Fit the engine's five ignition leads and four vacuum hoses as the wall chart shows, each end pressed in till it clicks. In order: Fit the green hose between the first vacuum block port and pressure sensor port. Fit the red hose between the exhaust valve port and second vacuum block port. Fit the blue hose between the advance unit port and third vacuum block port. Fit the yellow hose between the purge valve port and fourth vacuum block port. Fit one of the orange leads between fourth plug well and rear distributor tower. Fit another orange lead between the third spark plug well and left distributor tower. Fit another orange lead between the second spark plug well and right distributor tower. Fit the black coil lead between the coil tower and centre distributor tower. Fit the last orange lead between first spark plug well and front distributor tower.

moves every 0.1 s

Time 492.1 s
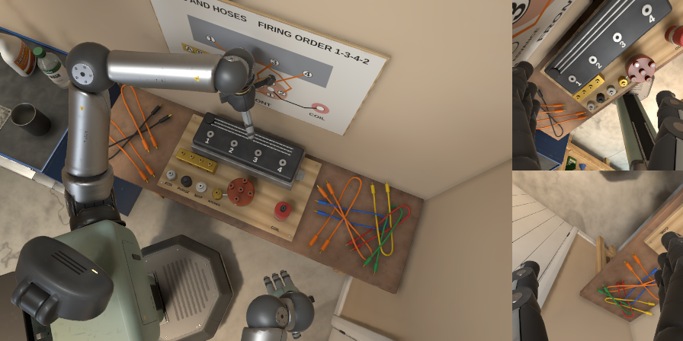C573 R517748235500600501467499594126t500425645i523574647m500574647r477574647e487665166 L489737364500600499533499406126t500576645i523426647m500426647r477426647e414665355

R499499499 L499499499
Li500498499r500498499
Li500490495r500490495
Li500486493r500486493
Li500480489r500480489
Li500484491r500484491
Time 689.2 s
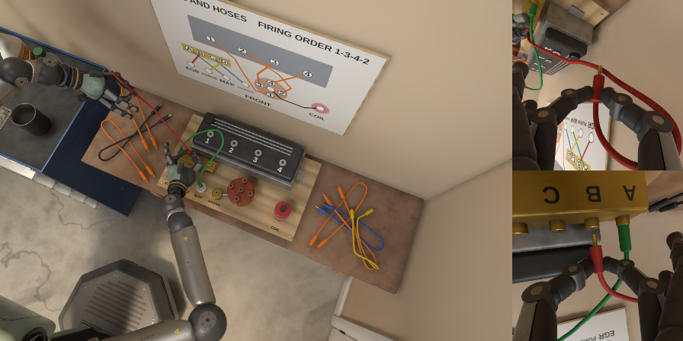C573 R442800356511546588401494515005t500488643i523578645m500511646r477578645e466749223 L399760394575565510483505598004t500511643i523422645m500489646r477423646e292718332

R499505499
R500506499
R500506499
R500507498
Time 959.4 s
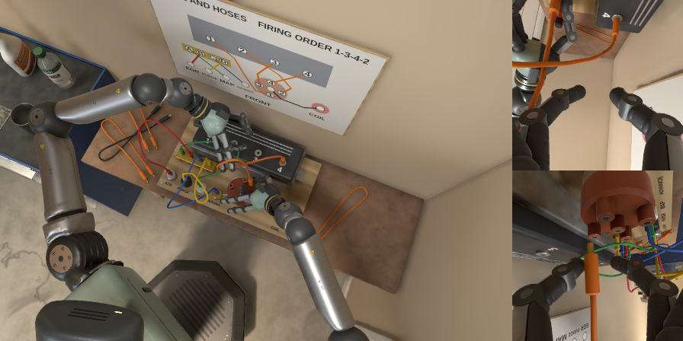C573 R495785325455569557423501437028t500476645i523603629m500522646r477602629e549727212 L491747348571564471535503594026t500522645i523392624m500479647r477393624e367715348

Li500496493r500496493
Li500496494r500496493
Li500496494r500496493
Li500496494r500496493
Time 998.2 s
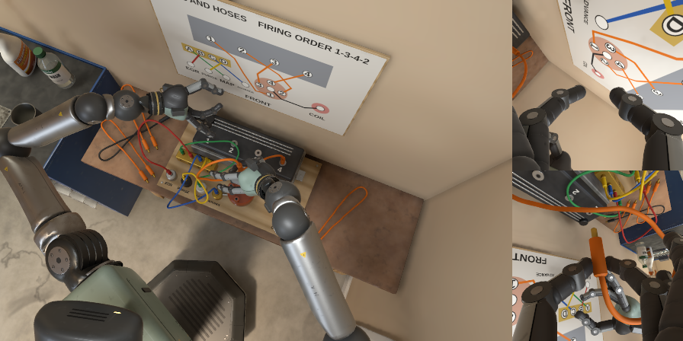C573 R489736323458572555417493445007t500488644i523575646m500513647r477575646e544703215 L473723367592531523516415549026t500522645i523399630m500479647r477398629e336725334

L500499499501500499500r500500501
R499500498
hold
hold
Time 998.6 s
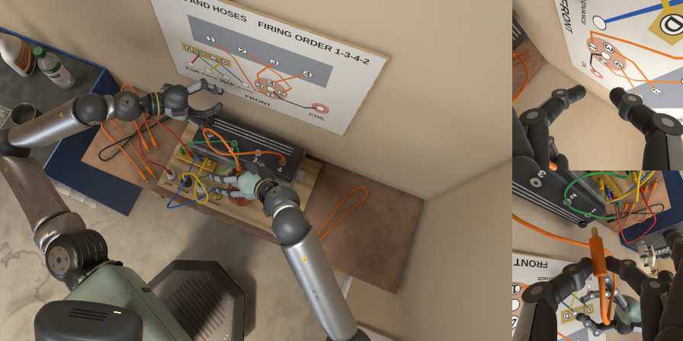C573 R489737322457572555416491447007t500488644i523578645m500513647r477577645e544704214 L473724367593530523516414549026t500522645i523399630m500479647r477398630e336726334

Lr500499499
hold
R501499499
R501499499
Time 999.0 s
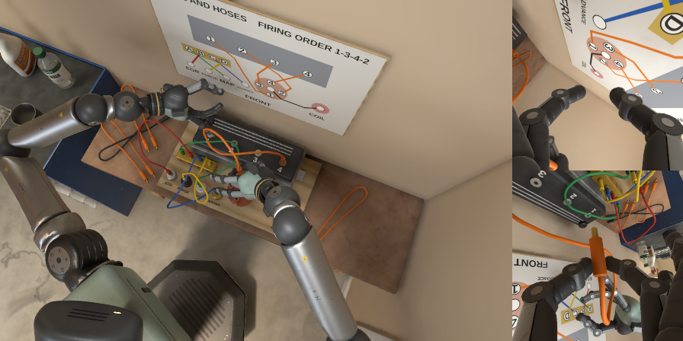C573 R489737322457572555416491447007t500488644i523578645m500513647r477577645e544704214 L473723367593530523516414549026t500522645i523399630m500479647r477399631e336726334

Lr500498498
hold
hold
L489498506
L480497514500501500500
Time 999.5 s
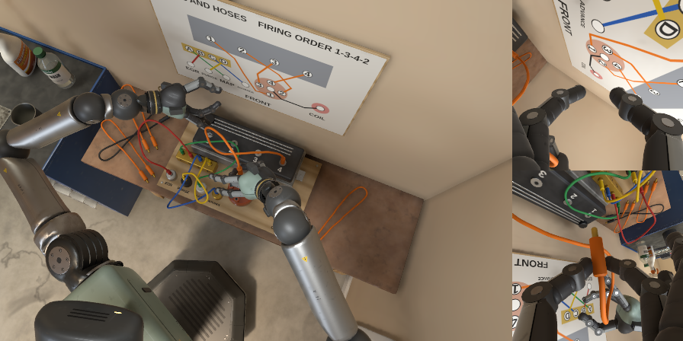C573 R489737322457572555416491447007t500488644i523578645m500513647r477577645e544704214 L470723369593530523516414549026t500522645i523399630m500479647r477399631e335726334

L479497513498508497500
R499500499 L486498508497515495500
R500506500501500500500 L491499505496519494500
R502513501 L493499503496521494500
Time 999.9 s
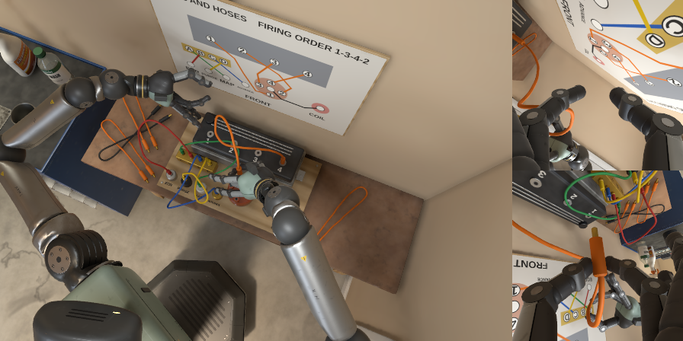C573 R489739323457571556416491447007t500488644i523578645m500513647r477577645e545705214 L464723373597524500521415549026t500522645i523399630m500479647r477399631e332728331

R503520502 L494499502496521493500
R502524503502500500500 L494499502495522493500
R501528503 L493498501495522493500
R501530504502500501500 L492499500496520494500
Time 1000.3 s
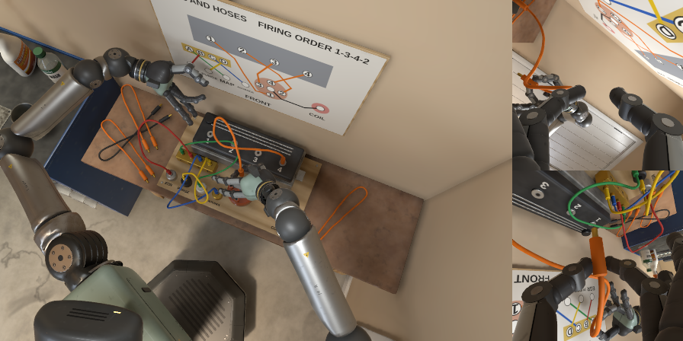C573 R490750325457570557416492446007t500488644i523578645m500513647r477577645e546712215 L461722374594513468528416547026t500522645i523399630m500479647r477399631e337727335

R501531505 L495499499498512496500
R501531504 L498498498
R501529504502500500500
R500531504e500518504
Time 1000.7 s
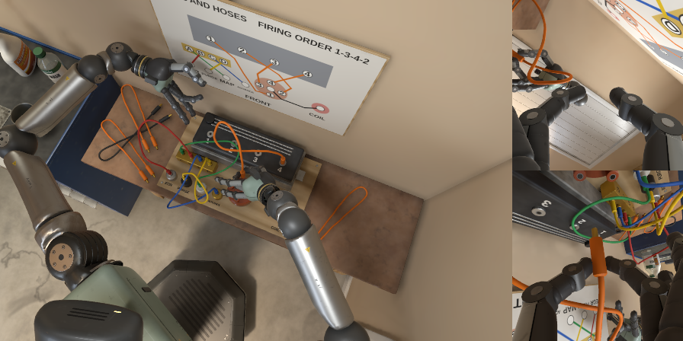C573 R491764328457569558416493446007t500488644i523578645m500513647r477577645e547720216 L460722374592510461529416546026t500522645i523399630m500479647r477399631e340726337

R500531505502500500500e499515504
R501530506e500516504
R500526505501500500500
R500519503
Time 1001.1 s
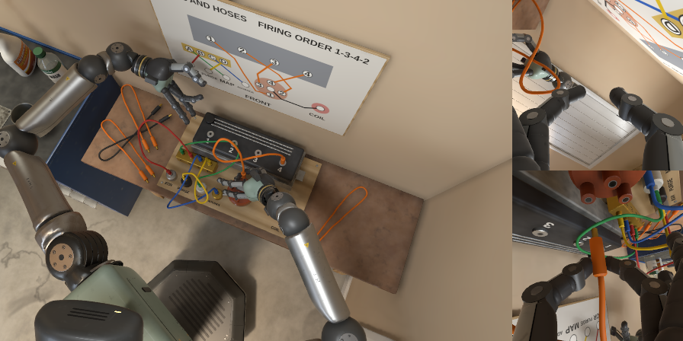C573 R491777331457568559416493446007t500488644i523578645m500513647r477577645e547727217 L460722374592510461529416546026t500522645i523399630m500479647r477399631e340726337

R499510500501500500500
hold
R500499498
hold
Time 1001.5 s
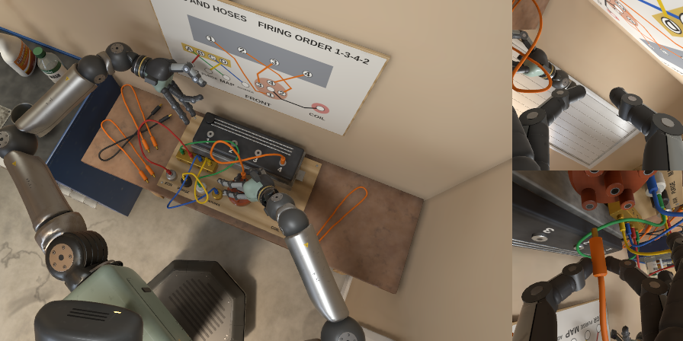C573 R491778331457568559416494446007t500488644i523578645m500513647r477577645e547729217 L460722374592510461529416546026t500522645i523399630m500479647r477399631e340726337

hold
hold
R500498498500505500500
R499498498500510500500
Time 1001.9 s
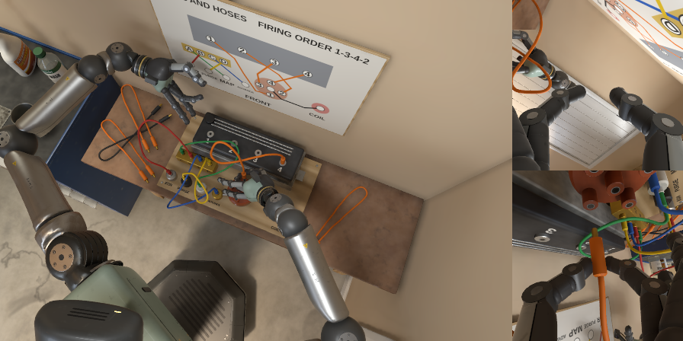C573 R491778331460568561413494450007t500488644i523578645m500513647r477577645e547729217 L460722374592510461529416546026t500522645i523399630m500479647r477399631e340726337

R498499497500514500500
R499499497500518500500
R499499497501519500500
R498498498501519500500t500521489m500465479r500501500
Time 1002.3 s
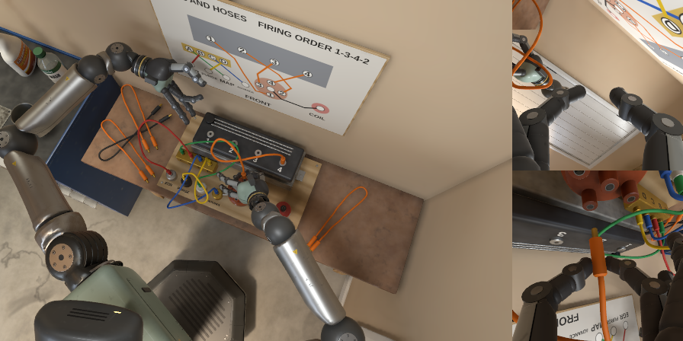C573 R491779331477568570404494474007t500488644i523578645m500513647r477577645e547730217 L460722374592510461529416546026t500522645i523399630m500479647r477399631e340726337

R498499498500519500500t500519491m500468482
R498498498500520500500t500521489m500465479
R499499498500520500500t500519491m500468482
R498499498500519500500t500521489m500465479e487490521 L500499498
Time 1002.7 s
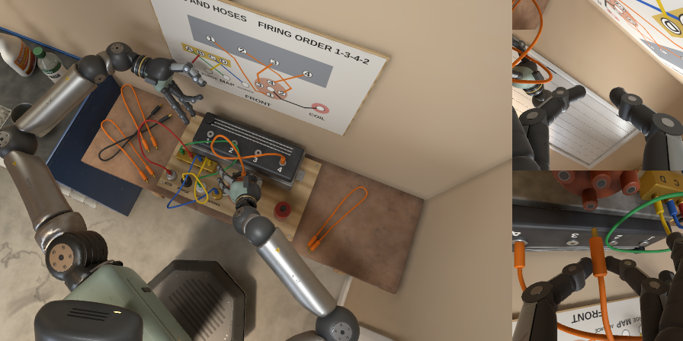C573 R491778331498568573400493503007t500488644i523578645m500513647r477578645e544729222 L460722374592510461529416546026t500522645i523399630m500479647r477399631e340726337

R498500498500519500500m500466479r500499500 Le502498500
R499499498500518500500t500523488m500463477
R499499498500515500500i500499501r500499501
R499499498500512499500t500519491m500468482
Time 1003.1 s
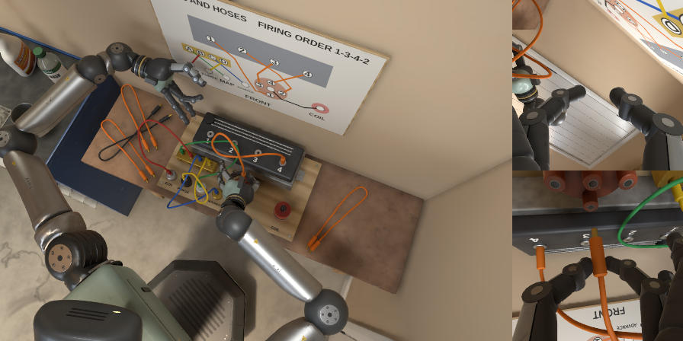C573 R490778330516568572404493527007t500488644i523578645m500513647r477577645e538724232 L460722374592510461529416546026t500522645i523399630m500479647r477399631e340726337

R499498499500508499500i500499500
R500499499500503500500
R500499498
Ri500501500r500501499
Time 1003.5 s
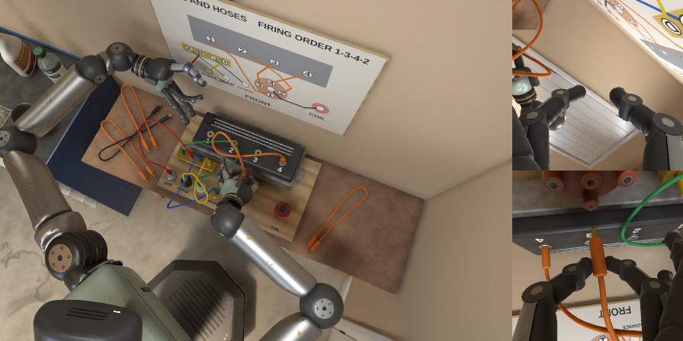C573 R491778330519568571405494532008t500488644i523576645m500513647r477577646e535723235 L460722374592510461529416546026t500522645i523399630m500479647r477399631e340726337

R500500498i500501500
R500505499498500501500
R500510499496500502500
R500512499
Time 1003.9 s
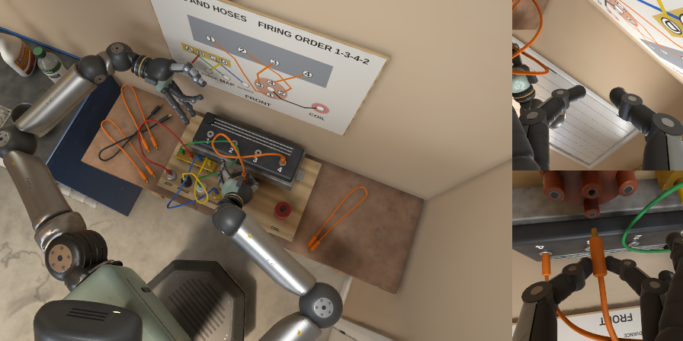C573 R491781330518571569405493532008t500488644i523577645m500513647r477578645e535724235 L460722374592510461529416546026t500522645i523399630m500479647r477399631e340726337

R500511498
R500506498500500500500
hold
hold
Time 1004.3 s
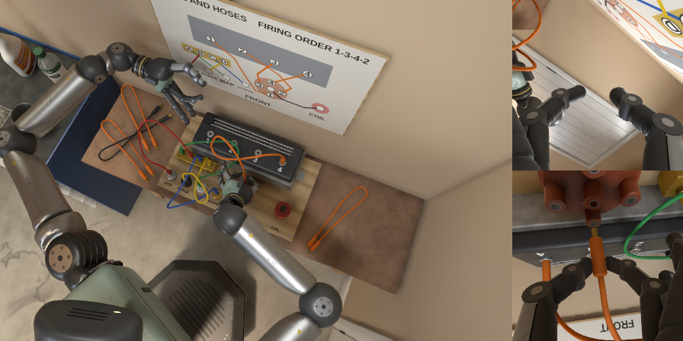C573 R491784330518571568405493532008t500488644i523577645m500513647r477578645e535726235 L460722374592510461529416546026t500522645i523399630m500479647r477399631e340726337

hold
hold
R500501500498500501500
R500503501497500501500
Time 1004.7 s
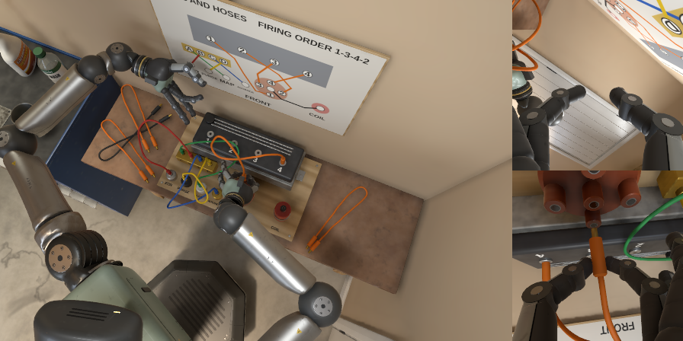C573 R491785331517572567405493532008t500488644i523577645m500513647r477578645e535726236 L460722374592510461529416546026t500522645i523399630m500479647r477399631e340726337

R500504500498500501500
R500505499
R501505499
R500505498500500500500
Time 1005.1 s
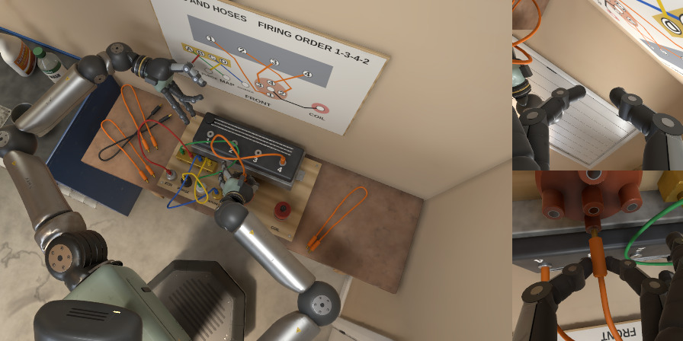C573 R491787331517573566406493532007t500488644i523577645m500513647r477578645e534727236 L460722374592510461529416546026t500522645i523399630m500479647r477399631e340726337

R500505498t500523487m500463476
Rt500527484m500458470
Rt500530481m500454464
Rt500533478m500450458
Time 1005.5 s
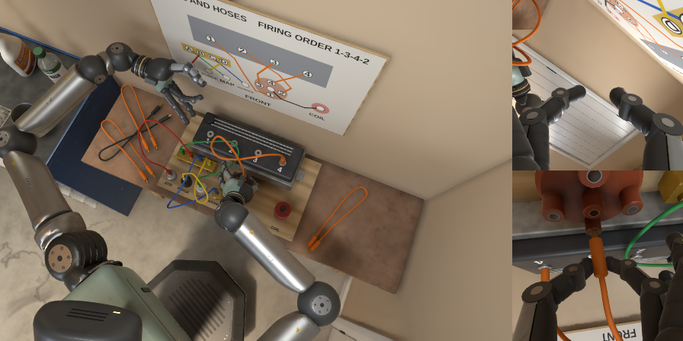C573 R491787331517573566406493532007t500489643i523577645m500513647r477578645e534728236 L460722374592510461529416546026t500522645i523399630m500479647r477399631e340726337

Rt500536475m500447451
R500502497t500537474m500446448
hold
R499504496t500536474
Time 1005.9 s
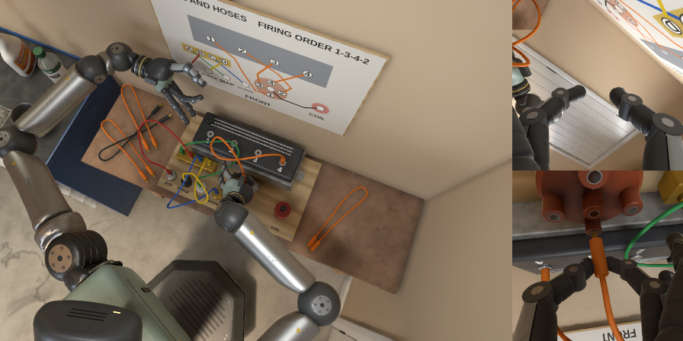C573 R491787331517573566406493532006t500490643i523577645m500513646r477578645e534728236 L460722374592510461529416546026t500522645i523399630m500479647r477399631e340726337

R499509496
R499514496
R500516497
R499518496
